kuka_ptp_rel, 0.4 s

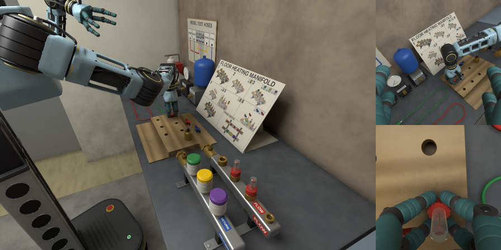R joints 55 14 -67 63 54 -85 -19, 533 -83 40, 0 0 -100, 47 89 0, 2, tips 18 -9 132, 19 9 132, -19 10 132, -19 -8 132. L joints 25 40 15 143 -94 89 -103, 398 155 449, 54 -72 -44, -84 -49 -24, 112, tips 19 66 131, 19 -66 131, -19 -66 131, -19 66 131. Torso joints 766. Base. Camera 24 -773 514, 56 63 -54, 73 -68 -4

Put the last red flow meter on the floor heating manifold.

R: PTP_REL {A1 3.58, A2 3.46, A3 0.36, A4 7.48, A5 3.54, A6 -5.69, A7 2.06}
R: GRIP(0.0)
R: SET_thumb({thumb_x 0.3, thumb_y 27.5, thumb_z -15.1})
R: SET_index({index_x 0.0, index_y -32.7, index_z -27.3})
R: SET_middle({middle_x 0.0, middle_y -38.1, middle_z -25.8})
R: SET_ring({ring_x 0.0, ring_y 34.7, ring_z -28.5})
L: PTP_REL {A1 0.26, A2 0.08, A3 -0.07, A4 -0.03, A5 0.09, A6 0.05, A7 0.17}
SET_torso({t1 -0.8})
